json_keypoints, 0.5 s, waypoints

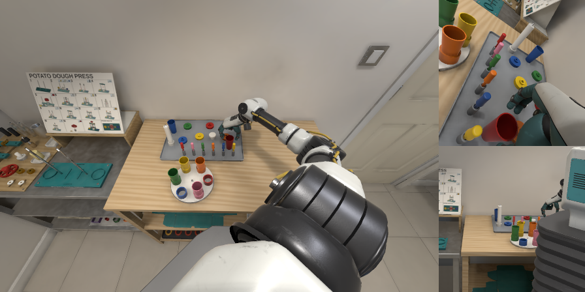R 428 -503 92, 0 0 -100, 87 50 0, 54, tips 15 12 124, 24 81 125, 6 81 125, -10 40 66, -21 39 59. Base. Head -44 50. Camera 46 -60 710, 46 -45 -77, -70 -72 0
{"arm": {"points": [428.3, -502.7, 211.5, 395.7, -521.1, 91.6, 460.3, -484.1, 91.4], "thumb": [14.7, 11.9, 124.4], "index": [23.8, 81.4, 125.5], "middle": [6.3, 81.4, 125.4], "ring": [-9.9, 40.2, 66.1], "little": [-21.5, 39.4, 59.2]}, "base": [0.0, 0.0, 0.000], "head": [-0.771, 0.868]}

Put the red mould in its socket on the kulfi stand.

{"arm": {"points": [428.5, -502.9, 197.3, 403.6, -516.9, 77.4, 452.7, -488.8, 77.3], "thumb": [14.8, 20.6, 124.4], "index": [23.8, 71.2, 125.5], "middle": [6.3, 71.2, 125.4], "ring": [-10.0, 40.2, 66.2], "little": [-20.9, 39.6, 59.4]}, "base": [0.0, 0.1, 0.000]}
